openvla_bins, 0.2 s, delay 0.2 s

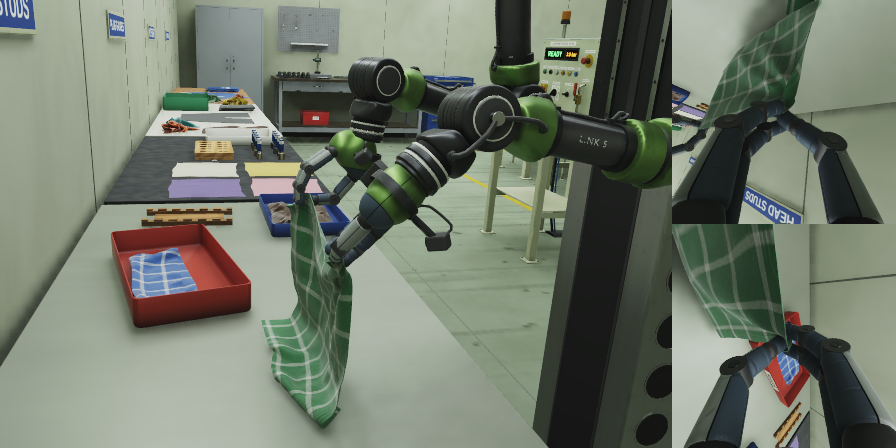R -54 -44 1008, -74 67 -4, -62 -70 -35, 0, tips 0 -3 145, 12 6 147, -12 5 147. L 4 37 742, -54 59 60, -51 34 -79, 0, tips 0 1 145, 12 -8 147, -12 -2 146. Base. Camera 1316, 4 -96 -29

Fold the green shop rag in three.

117 117 122 126 126 135 0 128 128 128 128 128 128 128 128 128 117 118 122 131 129 133 0 128 128 128 128 128 128 128 128 128 128 128 128
